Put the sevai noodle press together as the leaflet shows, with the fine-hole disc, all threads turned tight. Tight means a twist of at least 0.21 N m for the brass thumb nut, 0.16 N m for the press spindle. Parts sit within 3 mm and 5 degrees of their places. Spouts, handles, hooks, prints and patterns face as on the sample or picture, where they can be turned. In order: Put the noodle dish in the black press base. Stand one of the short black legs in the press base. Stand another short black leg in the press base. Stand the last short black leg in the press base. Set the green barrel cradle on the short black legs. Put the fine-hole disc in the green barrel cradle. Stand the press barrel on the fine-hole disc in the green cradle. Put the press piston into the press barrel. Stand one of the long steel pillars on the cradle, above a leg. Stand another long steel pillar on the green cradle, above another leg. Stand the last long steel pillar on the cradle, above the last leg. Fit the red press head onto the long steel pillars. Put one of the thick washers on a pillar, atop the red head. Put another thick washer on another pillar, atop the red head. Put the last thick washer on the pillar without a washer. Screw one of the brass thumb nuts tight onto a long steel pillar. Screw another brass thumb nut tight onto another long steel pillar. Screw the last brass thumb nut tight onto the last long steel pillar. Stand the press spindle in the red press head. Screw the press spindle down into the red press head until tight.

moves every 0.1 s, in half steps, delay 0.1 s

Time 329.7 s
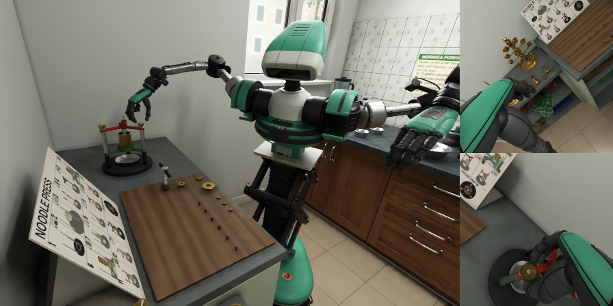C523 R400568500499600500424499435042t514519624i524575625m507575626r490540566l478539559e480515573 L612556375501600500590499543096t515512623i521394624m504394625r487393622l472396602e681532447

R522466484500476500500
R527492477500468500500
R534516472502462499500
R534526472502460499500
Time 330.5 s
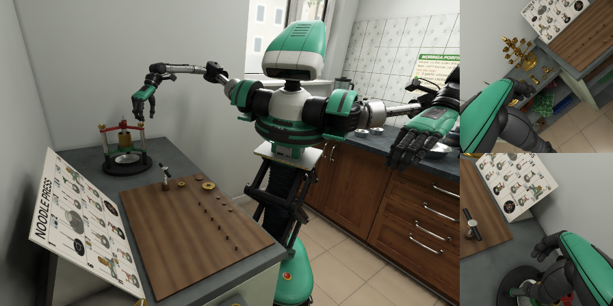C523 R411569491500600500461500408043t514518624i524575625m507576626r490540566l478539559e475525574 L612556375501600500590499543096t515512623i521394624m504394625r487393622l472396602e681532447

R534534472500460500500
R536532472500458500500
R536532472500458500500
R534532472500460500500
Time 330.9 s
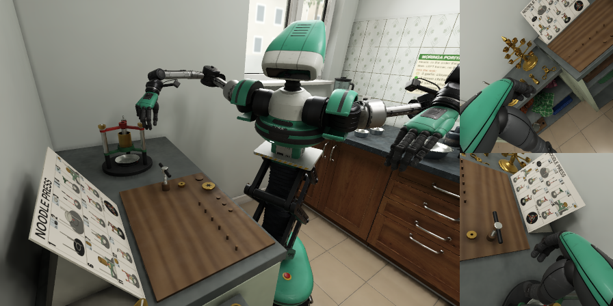C523 R418576485499600500488500401043t514518624i524575625m507576626r490540566l478539560e471530572 L612556375501600500590499543096t515512623i521394624m504394625r487393622l472396602e681532447

R535534474500460500500
R534534472499460498500
R534534472499460498500
R534532472500460500500
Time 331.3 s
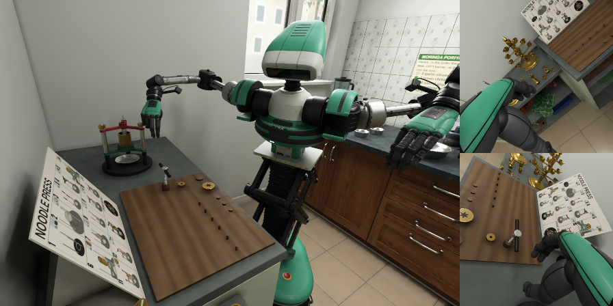C523 R425583479500600500516500401043t514518624i524575625m507576626r490540566l478539560e466535569 L612556375501600500590499543096t515512623i521394624m504394625r487393622l472396602e681532447

R535532474500460500500
R535532474500460500500
R534532472500460500500
R534534472500458500500
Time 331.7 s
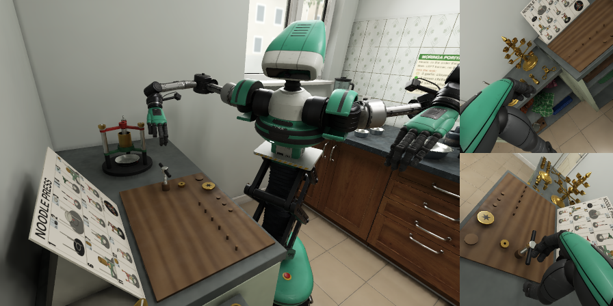C523 R432590474500600500543500410043t514518624i524575625m507576626r490540566l478539560e461540564 L612556375501600500590499543096t515512623i521394624m504394625r487393622l472396602e681532447

R534534472500458500500
R534534472500460500500
R534532472500460500500
R535532474500460500500
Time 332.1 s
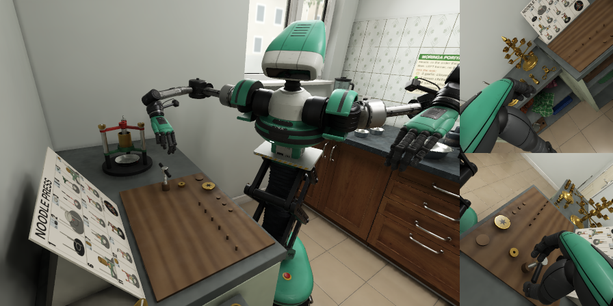C523 R439597468500600500567501425043t514518624i524575625m507576626r490540566l478539560e456547556 L612556375501600500590499543096t515512623i521394624m504394625r487393622l472396602e681532447

R535532474500460500500
R534532472500460500500
R536536472500460500500
R534542472500460500500
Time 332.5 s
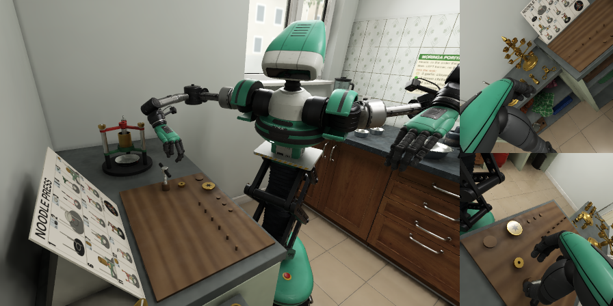C523 R445603463500600500583500444043t514518624i524575625m507576626r490540566l478539560e452552550 L612556375501600500590499543096t515512623i521394624m504394625r487393622l472396602e681532447

R533558475500462500500
R531572476500464500500
R522574484500474500500
R511562491500486500500
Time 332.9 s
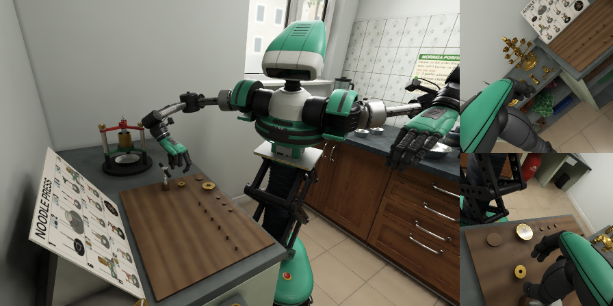C523 R451614458500600501595500468043t514518624i524575625m507576626r490540566l478539560e450561540 L612556375501600500590499543096t515512623i521394624m504394625r487393622l472396602e681532447

R503538497
hold
R500500500
hold
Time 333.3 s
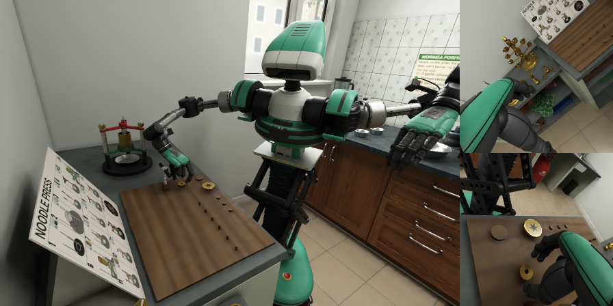C523 R453623457500600501597500474043t514518624i524575625m507576626r490540566l478539560e450564537 L612556375501600500590499543096t515512623i521394624m504394625r487393622l472396602e681532447

hold
R500514500
R501528502t501504500i500498500m500497500
R501536502t501509500i500492500m500491500
R498530501t500512500i500489500m500487500
